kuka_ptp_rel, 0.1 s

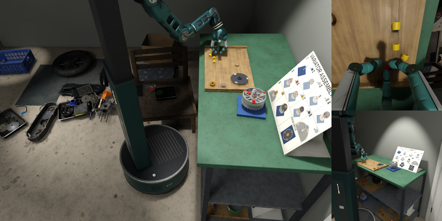R joints -18 30 71 -40 -93 -104, 553 79 44, 0 0 -100, -44 90 0, 18, tips 0 -22 152, 13 8 153, -13 7 153. Torso joints 763. Base. Camera -290 -1075 964, 25 65 -72, 91 -42 -6

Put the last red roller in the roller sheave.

PTP_REL {A1 0.11, A2 1.02, A3 -1.92, A4 -0.21, A5 -1.45, A6 3.30}
GRIP(3.5)
